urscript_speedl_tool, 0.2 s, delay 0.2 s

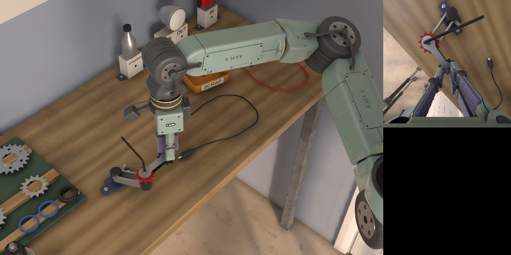R -51 841 734, 0 100 0, -21 0 98, 14. Camera 940, 0 72 69, 100 0 0

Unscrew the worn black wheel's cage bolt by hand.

speedl(in_tool([0.004, -0.012, 0.003, 0.00, 0.00, 2.14]), a=5)
rq_move(224)
